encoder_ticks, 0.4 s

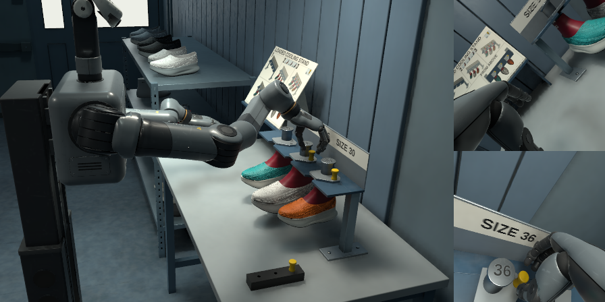R joints 76 11 -63 64 29 -83 86, 714 88 281, 14 6 -99, 94 -33 11, 32, tips 17 22 123, 26 71 124, 6 71 124, -14 67 121. L joints -37 51 16 119 31 -29 13, 446 533 145, 33 20 -92, -94 0 -34, 96, tips 17 12 122, 29 -105 124, 6 -107 125, -18 -107 121. Torso joints 779. Base. Camera 189 -1221 834, 17 91 -38, 98 -18 2
2917,2171,1334,2775,2379,1104,3031,32,17,22,123,26,71,124,6,71,124,-14,67,121,1631,2625,2231,3397,2406,1713,2201,96,17,12,122,29,-105,124,6,-107,125,-18,-107,121,779,0,0,2048

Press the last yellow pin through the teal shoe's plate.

2817,2351,1346,3105,2305,1024,3076,35,17,21,123,26,72,125,6,73,124,-15,73,121,1634,2622,2228,3395,2402,1713,2201,96,17,12,122,29,-106,124,6,-107,125,-18,-107,121,781,0,0,2048
